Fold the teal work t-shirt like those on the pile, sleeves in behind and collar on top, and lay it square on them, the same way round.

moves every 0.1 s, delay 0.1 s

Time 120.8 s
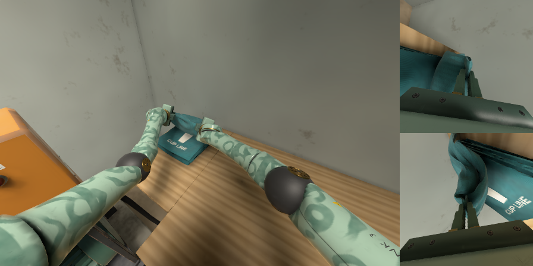C538 R499604397482545587465580451006e547566288 L458604431516545588528413540008e452580311 E514538

hold
hold
hold
hold
R501499500
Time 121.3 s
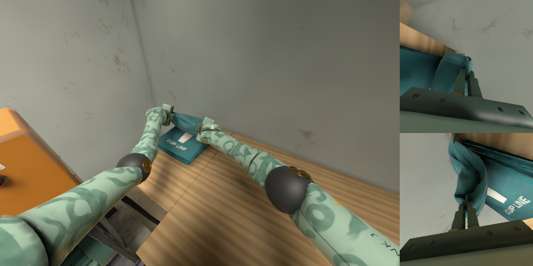C538 R499604397482546587465580451006e547566288 L458604431516545588528413540008e453580311 E514538

L501499500
L501499500
hold
hold
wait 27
R499501498 L499501497499500500500
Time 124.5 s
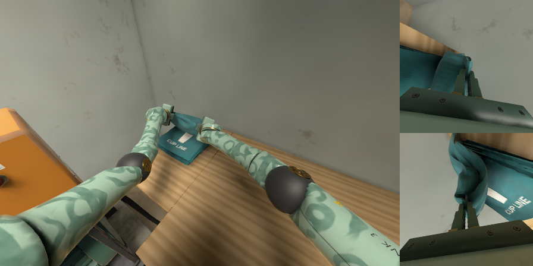C538 R499604397482546587465580451006e547566288 L459604431516545588528413540008e453580311 E514538

R498503496499500500500 L497503495
R497506494 L495506493498501501500
R496508493498501501500 L494508491498502501500
R494509491497501501500 L492510488497502501500
R492510490497501501500e500503498 L491510487497502501500
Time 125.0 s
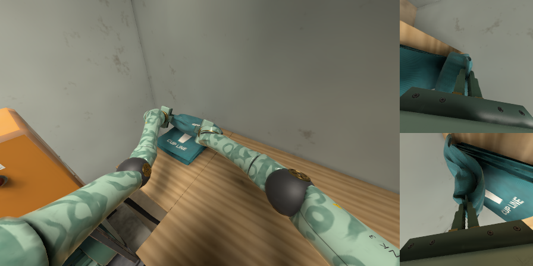C538 R497608394482548586464578449006e547568287 L456608427517549586530415543008e452584308 E514538

R493511489498501501500e501504499 L491511486497502500500
R492511489497501501500 L491512486497502500500
R493512489497501501500 L491511487496502501500
R492512489497501501500 L490511487496502502500
R492512489497501502500 L490512486496502501500
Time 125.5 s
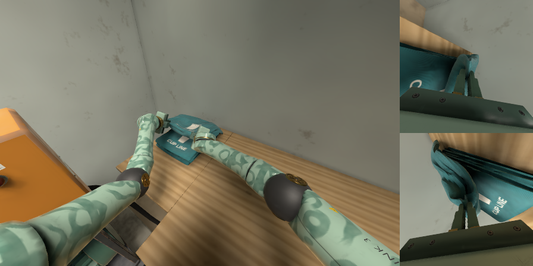C538 R493615388483552584462575445006e547571286 L451614420519554582533418547008e451591304 E514538

R492512488496501501500 L491512486496502501500
R492511488496501501500 L491512487495502501500
R491511487497501501500 L490511487495503501500
R491511487497501501500 L490511486495503501500e499505496
R492510487496501501500 L490510486495502501500
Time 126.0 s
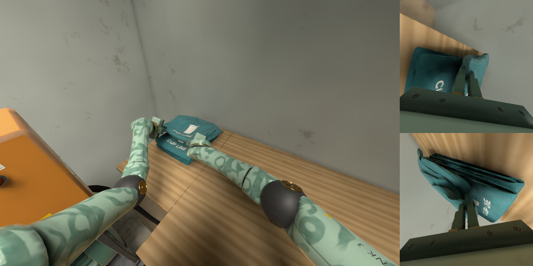C538 R489621382483557580459570442006e545575284 L446621413522561576536423552008e449595301 E514538

R492509488496501501500 L491508487495502501500
R493507490497501501500 L492507488496503501500
R494505492497501501500 L494505491497502500500
R495504494 L496503494497501500500
R498502496 L498501497
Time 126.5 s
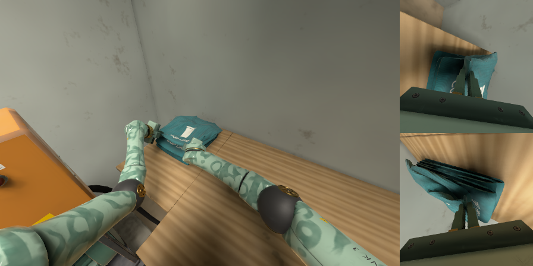C538 R485625377484561577457566439006e544577283 L442625407524567571539427556008e447597299 E514538

hold
hold
L500499499
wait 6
R502495503 L502496503501500500500
R505491507502499500500 L505491507503499500500
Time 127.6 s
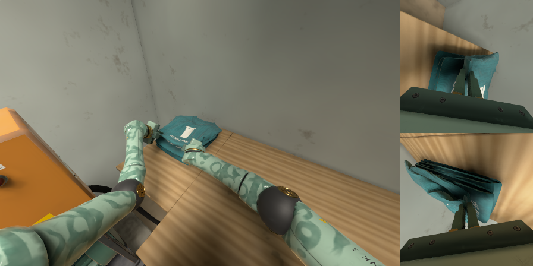C538 R486625377484561577457566439006e544577283 L442624408524566571539427556008e447596300 E514538

R508486511504498499500 L508486511505498499500
R511481514505498498500 L511481514506497498500
R513476517507498498500 L513476516507496498500
R514473518507498498500 L514472518508496498500
R513469517507498498500 L513470518508496498500
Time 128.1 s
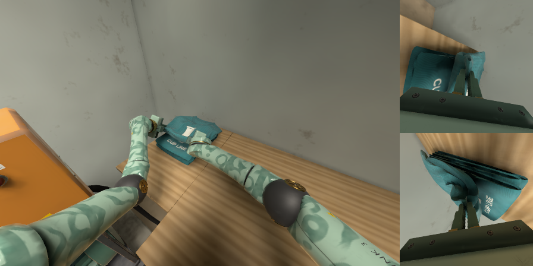C538 R491614385483554583461573444006e548573286 L448614416522557579534419549008e450593302 E514538

R513468517507498498500 L513469517507497498500
R512467516507498498500e509483507 L512467515506497498500e510486509
R511467515506498497500 L511466514506497498500e510485508
R510466512506498497500 L509466512507497498500e508487507
R508465510507498498500 L507465510506497498500e507489506
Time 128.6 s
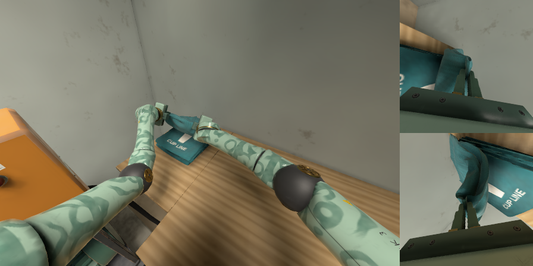C538 R498597394482544588467581452006e553564289 L454596425519546587528413540008e454585307 E514538

R505464507506498498500 L505464507505497498500e506490506
R504464504505499498500 L504464505505498498500e506490505
R503463503505499498500 L503463503506499498500
R502463502505499497500 L503463502505499498500
R502462502505499497500 L502462502505499497500
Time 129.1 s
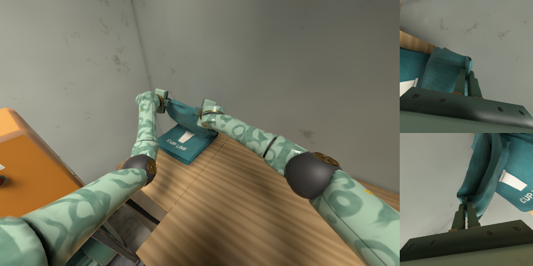C538 R500577397481536591472587459006e557557291 L456577428517537591523408533008e457579310 E514538

R502462501505499498500 L501462502505498497500
R500463500504499499500 L501463501504499498500
R499463499503499499500 L500463499503499499500e506484506
R498464497502499499500 L498464497
R497464495 L497465495
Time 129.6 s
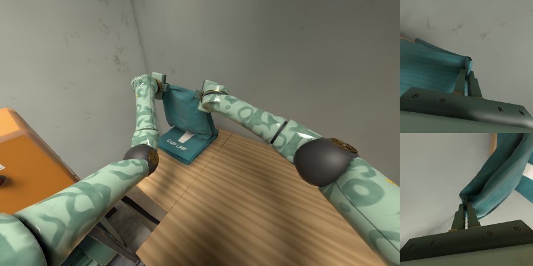C538 R500557397480531593475590464006e559548292 L456557428516531594520406528008e460572313 E514538

R495465493 L495465492
R493465491 L494465491
R493469489e500482500 L494468490
R494473490 L494473491
R496479492 L495480493
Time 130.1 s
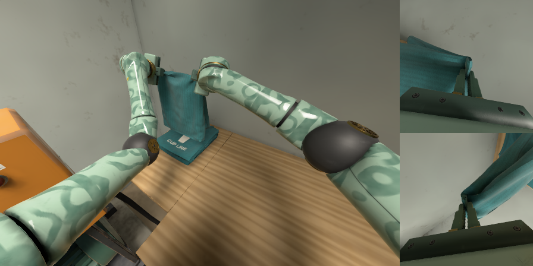C538 R497540393480531593475590465006e558539293 L453540424516531594520406528008e460564316 E514538

R496486494 L496486495
R498493497 L498492496
hold
hold
hold
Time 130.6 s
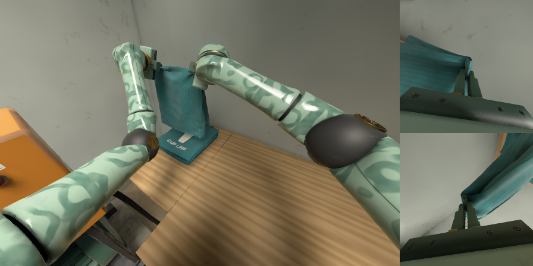C538 R496536392480531593475590464006e558537292 L452536422516531594520406528008e461563316 E514538

hold
hold
R500499499
L499500500
hold
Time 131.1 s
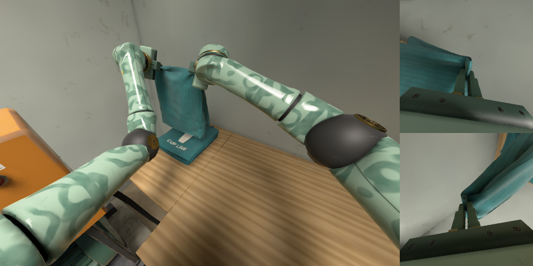C538 R496536392480531593475590464006e558537292 L452536423516531594520406528008e460563316 E514538

L500499499
hold
hold
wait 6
B497497496
B491491486
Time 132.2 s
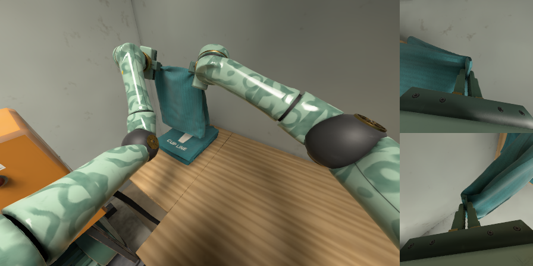C538 R496536392480531593475590464006e559537291 L452536423516531594520406528008e461563315 E514538

B482484474
L504496496501500500500 B474476463
B468471454
B463468448
L499499498 B461465445
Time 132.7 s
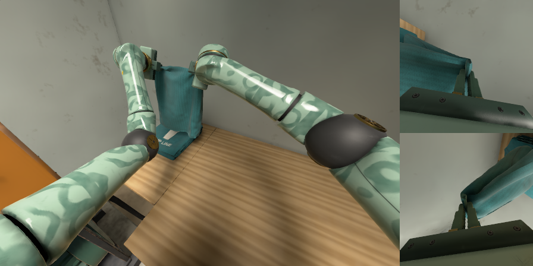C538 R496536392480531593475590464006e561537288 L452536423517531594520406528008e464563314 E514538

B461465445
B462467447
B466470452
B473475461
B481482472
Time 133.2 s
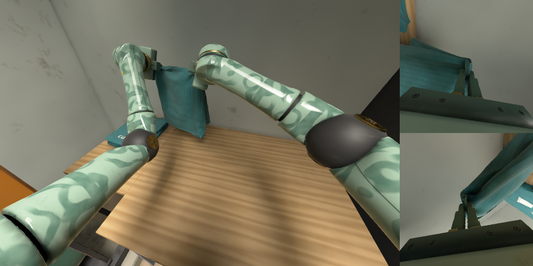C538 R496536392480531593475590465006e558537293 L452536423516531594520406527008e460563316 E514538

B489489484
hold
hold
hold
hold
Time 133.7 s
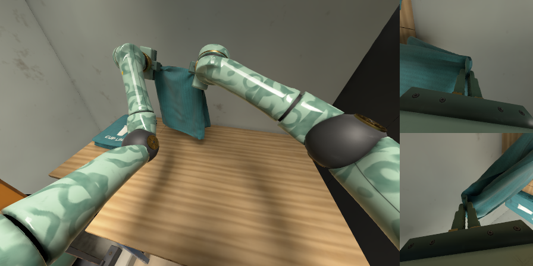C538 R496536392480531593475590464006e558537292 L452536422516531594519406528008e461563316 E514538

hold
R500499499 L500499499
hold
hold
hold
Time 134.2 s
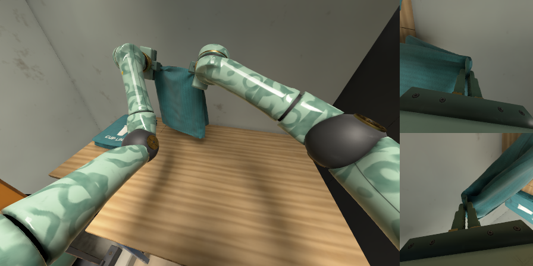C538 R496536392480531593475590464006e558537292 L452536423516531594519406528008e460563316 E514538

hold
hold
hold
hold
hold
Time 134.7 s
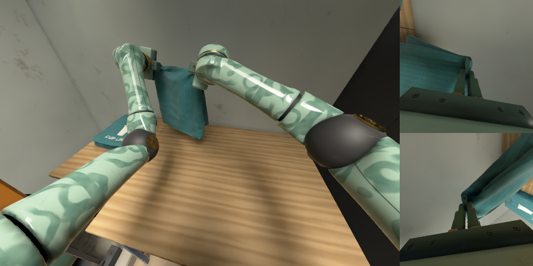C538 R496536392480531593475590464006e558537292 L452536423516531594519406528008e460563316 E514538

hold
hold
hold
hold
hold
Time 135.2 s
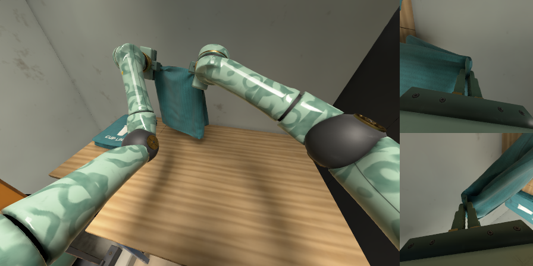C538 R496536392480531593475590464006e558537292 L452536423516531594519406528008e460563316 E514538

hold
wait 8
Le491505501
Le478509502
Le471510502
L499499499e469508502
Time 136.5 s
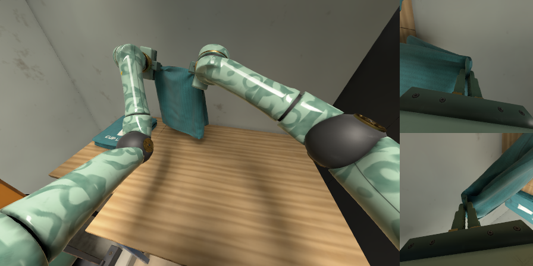C538 R496537392480531593475590465006e558537292 L452536423516531594519406528008e453566316 E514538

Le468506502
Le467503501
L499499499e467500501
L499499499e467497500
Le467493499
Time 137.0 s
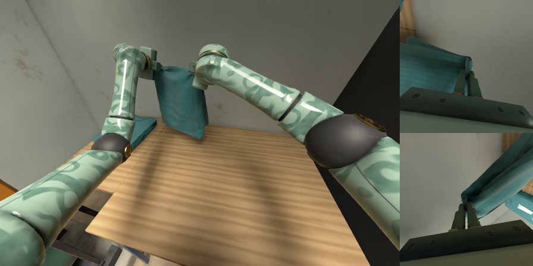C538 R496536392480531593475590464006e558537292 L452536423516531594520406528008e435567317 E514538

Le468490499
Le469488498
L499499499e471485498
Le473483497
Le475481497
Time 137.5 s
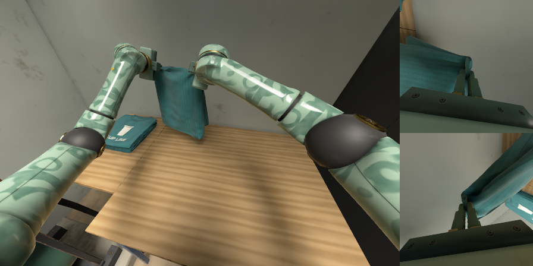C538 R496537392480531593475590465006e558537292 L452537423516531594520406528008e420560316 E514538

L499497499500500500500e477478497
Le481478497
L499498499e483479496
L499498498e484479495
R503499495 L501499494e488486496
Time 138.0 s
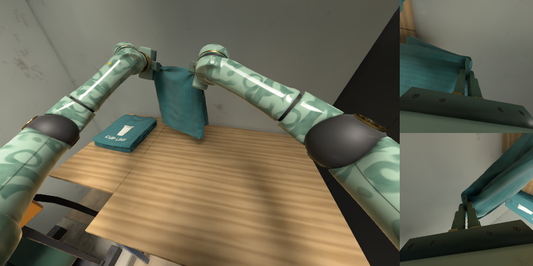C538 R496536392480531593475590465006e558537292 L452536423516531594520406528008e409548314 E514538

R506499491499500500500 L504499490499501500500
R511500487498501500500 L509499484498501500500
R515500483497501499500 L512500478497502499500
R517500478496501499500 L514500473496502499500
R519501474495501500500 L516500469495502500500
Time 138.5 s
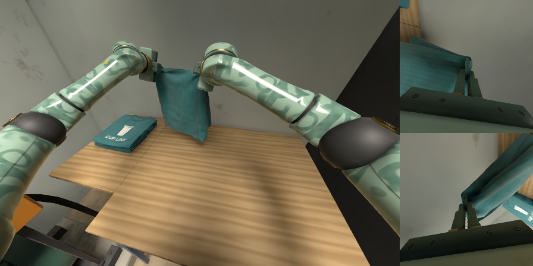C538 R502537384482535592476589461006e568539292 L457537413519535592519407532008e405548311 E514538

R520502473495501500500 L516500467495502500500
R520502473495502499500 L517501467495503500500
R519501473495502499500 L516502467495503499500
R518501473495501499500 L515502467494502499500
R518502472495501499500 L516501466494502500500
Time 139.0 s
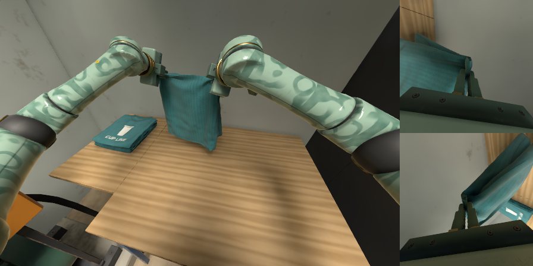C538 R512538371484543589476586455006e579540290 L465538397522542588520410538008e401548310 E514538

R518503472495502500500 L516501466495503500500
R517502472495502500500e520493492 L515501466495503500500
R516502472495501499500 L514501466495502500500
R516502472494501499500 L514502466494502500500
R516503471493502499500 L514502466493502500500
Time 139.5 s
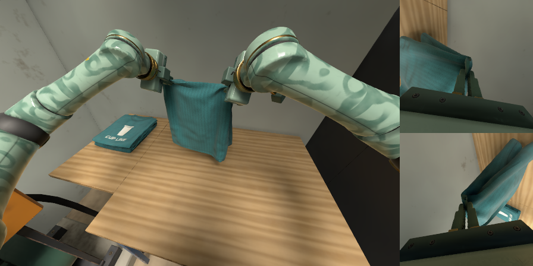C538 R523540355487551585476581447006e593538285 L474540377526551582521414547008e399545308 E514538

R516503471492502499500 L514502466491501500500
R516504471491501498500 L515503465490500500500
R516504470490501498500 L515503464490500501500
R516504469490502499500 L515504464490500501500
R516505469489502499500 L514504464489500500500
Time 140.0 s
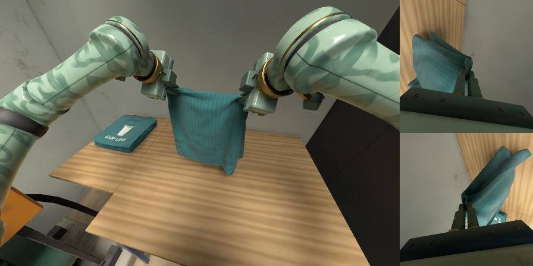C538 R532542339491564576476573436006e602531279 L482542358527565572522424561008e402538310 E514538

R516505469489502498500 L514504464489500501500
R515505469490502498500 L513504464490500501500
R513505469490501498500 L513504464490501500500
R511505468490501498500 L511504463489501500500e505476498
R509506468489502498500 L510505463489500501500
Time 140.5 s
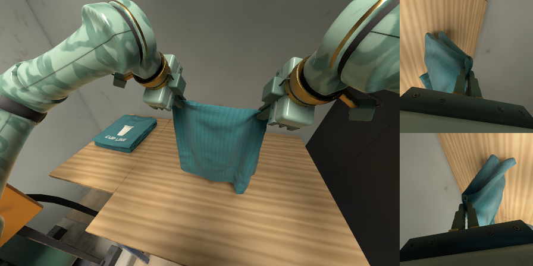C538 R540545322496577564477561425006e610524271 L488545339526577558523437574008e406528311 E514538

R507506468489502499500 L508505463489500501500
R505506468489502499500 L506505464489500501500
R503506466488501499500 L503505463489499503500
R501506464487500499500 L501505462488499505500
R500506463486500499500e501488492 L501505460488499506500
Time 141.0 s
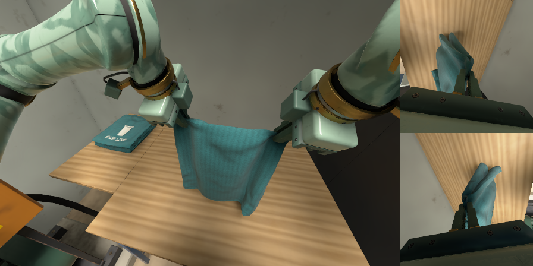C538 R543549304499588547477545414006e613515264 L491549319521589541524454586008e410517310 E514538

R499506462486501500500e500488492 L500506459488498506500
R498507462486501500500e500489493 L499506460487498506500
R496508462485500500500 L498506460487498506500
R495509463485500500500 L496508462487498506500
R495510466486500499500 L495510465488498506500
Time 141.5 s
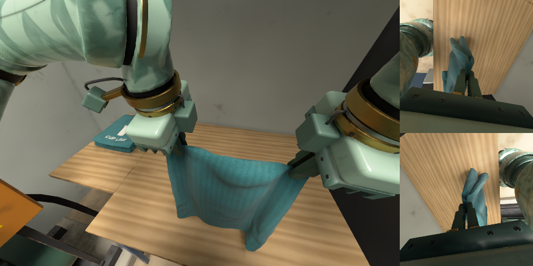C538 R542552286500597525476525406006e613511261 L490552299510597523524475594008e415509308 E514538

R494513471488500500500 L495513471489499505500
R494516477490500501500 L495515477491500504500
R495514483492500501500 L497514483493500503500
R497511488494500500500 L498512488495500502500
R498507493 L499507493
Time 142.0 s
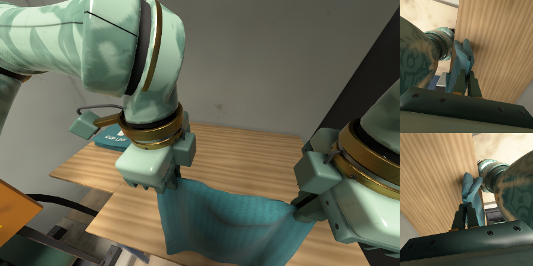C538 R540560273500600507476507403006e612510263 L488560286502600506524493597008e419508309 E514538

L499502498499500500500
hold
hold
L500499499
hold
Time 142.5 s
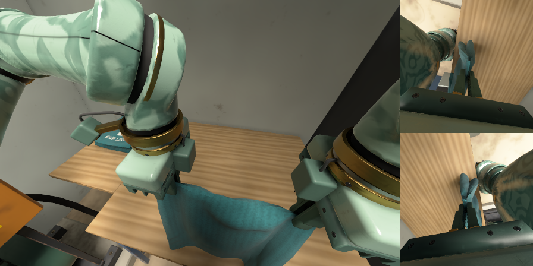C538 R540561272501600506476506403006e612511263 L488561285502600505524494597008e419508309 E514538

hold
L501500499
hold
L500500499499500500500
hold
